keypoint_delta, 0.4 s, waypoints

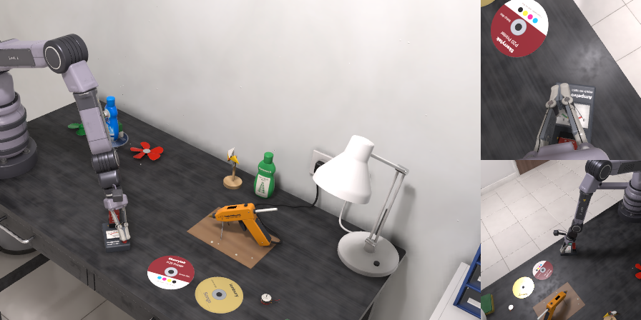R -201 1014 1128, 30 86 -40, -80 -1 -60, 0. Camera 1060, 6 55 83, 99 -10 0

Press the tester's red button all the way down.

R500506500
